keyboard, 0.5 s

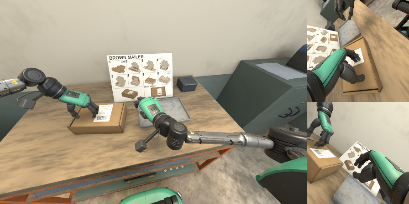R -50 352 310, -36 74 56, -40 -67 62, 18, tips 15 30 124, 24 63 125, 6 64 125, -10 41 66, -22 39 60. L -309 394 301, -11 99 -3, -95 -12 -27, 53, tips 15 -13 125, 24 -81 126, 6 -81 126, -10 -40 66, -22 -39 59. Base. Head -12 37. Camera 508, 2 70 71, 100 -3 0

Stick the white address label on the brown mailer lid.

L> a104 r64 w13 k7 q14 l16 index -1 1 0 middle 0 1 0
